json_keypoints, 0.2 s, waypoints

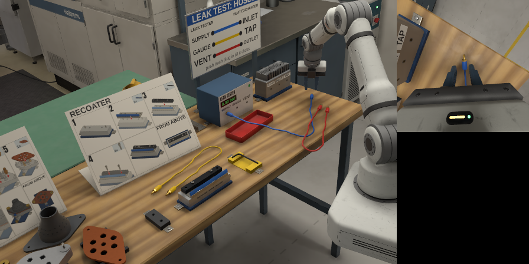R 467 -515 57, 6 -18 -98, -95 -31 0, 30. Base. Camera -94 1152 920, 49 -70 -52, -85 -53 -9
{"arm": {"points": [460.1, -492.3, 175.2, 491.0, -506.8, 57.5, 443.9, -522.3, 57.5]}, "base": [0.0, 0.0, 0.000]}

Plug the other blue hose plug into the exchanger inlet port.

{"arm": {"points": [458.3, -494.6, 170.1, 489.0, -509.8, 52.5, 441.8, -525.0, 52.6]}, "base": [-0.1, 0.0, 0.001]}
